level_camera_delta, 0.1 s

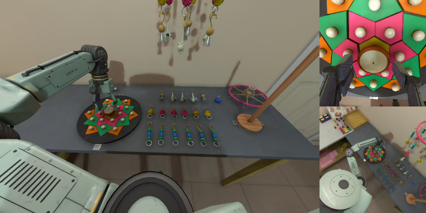R -271 390 391, -7 98 -19, 100 6 -3, 69. Base. Head -13 45. Camera 461, 0 70 71, 100 0 0

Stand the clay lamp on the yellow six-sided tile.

R500454493500500500516 B500500500
